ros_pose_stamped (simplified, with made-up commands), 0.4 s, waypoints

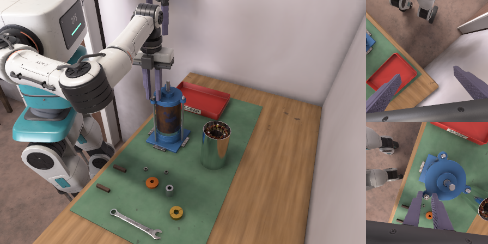R 403 -136 227, 0 0 -100, 98 -22 0, 22. L 392 274 302, 0 0 -100, -50 87 0, 128. Base. Camera 484 -860 737, 2 76 -65, 100 -1 2
right_pose: {position: {x: 0.4033, y: -0.1361, z: 0.2274}, orientation: {x: 0.781, y: 0.624, z: -0.002, w: 0.002}}
right_gripper: {position: 0.0220}
left_pose: {position: {x: 0.3923, y: 0.2740, z: 0.3020}, orientation: {x: 0.257, y: -0.966, z: 0.000, w: 0.001}}
left_gripper: {position: 0.1280}
base: {forward: 0.0000, left: 0.0000, turn_left: 0.000}

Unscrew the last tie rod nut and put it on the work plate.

right_pose: {position: {x: 0.4028, y: -0.1362, z: 0.2276}, orientation: {x: 0.971, y: 0.238, z: 0.000, w: 0.000}}
left_pose: {position: {x: 0.3924, y: 0.2739, z: 0.3017}, orientation: {x: 0.257, y: -0.966, z: 0.000, w: 0.001}}
base: {forward: -0.0001, left: 0.0000, turn_left: 0.000}
